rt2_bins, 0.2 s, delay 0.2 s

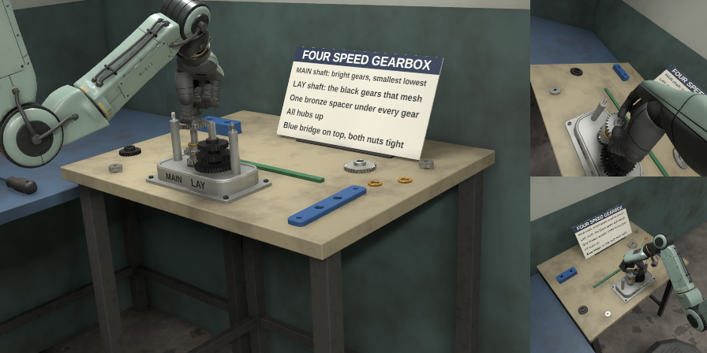R 516 27 125, -6 10 -99, 85 53 0, 9, tips 22 35 129, 24 74 131, 8 54 76, -13 51 67. Base. Camera -426 -1104 494, 67 67 -32, 69 -72 -6

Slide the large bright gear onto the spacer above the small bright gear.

0 128 128 124 127 127 127 255 128 128 128 128 128 128 128 128 128 128 128 128 128 128 128
